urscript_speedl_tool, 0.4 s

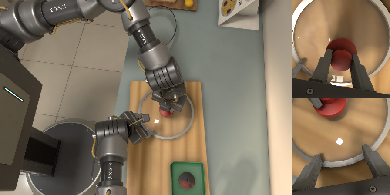R -12 872 236, 48 81 33, 57 0 -82, 72. L 69 834 293, 0 100 0, 90 0 -43, 32. Base. Camera 909, -1 93 37, 100 1 0

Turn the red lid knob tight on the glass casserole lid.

speedl(in_tool([0.000, 0.000, 0.000, 0.00, 0.00, 0.00]), a=5) # right
rq_move(88) # right
speedl(in_tool([0.000, 0.002, 0.001, 0.00, 0.01, 1.28]), a=5) # left
rq_move(213) # left
set_base([0.000, 0.000, 0.000])
